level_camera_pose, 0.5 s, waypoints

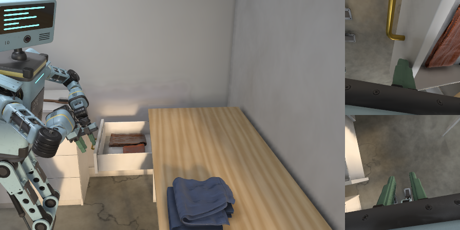R -436 826 1534, 40 92 2, 10 -2 -99, 30. L -478 995 1917, 36 92 -18, 93 -35 10, 0. Base. Camera 1772, 1 38 92, 100 -1 0
R391706633540592502510498401030 L380749729536592482593465510000 B500500500

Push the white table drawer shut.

R391707633540592502510498401030 L391749730542589483591459510000
